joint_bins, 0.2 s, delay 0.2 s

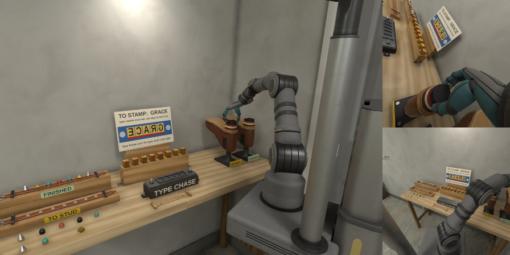R joints 62 27 13 74 31 66 -76, 438 -322 242, 1 0 -100, 96 28 1, 45, tips 13 9 104, 18 66 105, 3 67 104. Torso joints 495. Base. Camera -126 769 527, 59 -77 -26, -79 -61 2

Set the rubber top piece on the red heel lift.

128 128 128 128 128 128 128 95 128 128 128 128 128 128 128 128 128 128 128 128 128
